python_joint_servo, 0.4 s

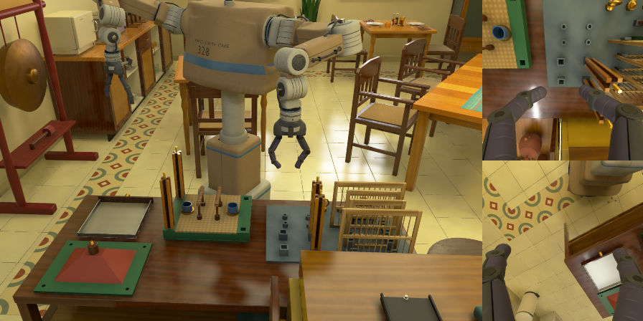R joints 126 41 -128 119 -67 17 73, 345 -303 328, -1 0 -100, 0 100 0, 126, tips 0 -74 146, 0 74 147. L joints 110 64 -119 95 -79 8 64, 360 473 275, 0 0 -100, -57 82 0, 40, tips 0 29 146, 0 -28 146. Torso joints 734. Base. Camera 1308 993 854, -71 -52 -47, -59 81 -1
right.servo_j([2.194, 0.715, -2.228, 2.081, -1.163, 0.294, 1.272])
right.gripper.move(0.126)
right.move_thumb(0.000, -0.074, 0.146)
right.move_index(0.000, 0.074, 0.147)
left.servo_j([1.921, 1.117, -2.074, 1.653, -1.372, 0.135, 1.113])
left.gripper.move(0.040)
left.move_thumb(0.000, 0.029, 0.146)
left.move_index(0.000, -0.028, 0.146)
torso.move(0.734)
base.move(0.000, 0.000, 0.000)

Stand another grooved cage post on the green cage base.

right.servo_j([2.192, 0.716, -2.231, 2.074, -1.163, 0.294, 1.264])
left.servo_j([1.919, 1.111, -2.073, 1.650, -1.372, 0.136, 1.116])
base.move(-0.041, 0.071, -0.032)
